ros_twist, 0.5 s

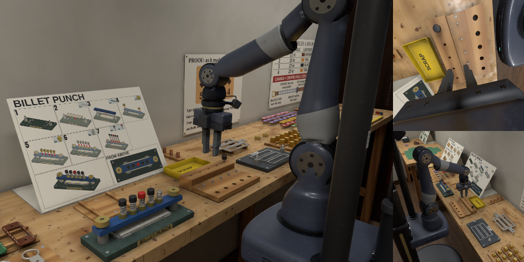R 359 53 106, 0 1 -100, -100 -1 0, 27. Base. Camera -239 779 413, 65 -72 -26, -74 -68 3

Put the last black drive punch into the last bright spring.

twist: {linear: {x: 0.039, y: -0.177, z: -0.027}, angular: {x: 0.00, y: 0.00, z: 0.00}}
gripper: {position: 0.027}
cmd_vel: {linear: {x: 0.000, y: 0.000}, angular: {z: 0.000}}
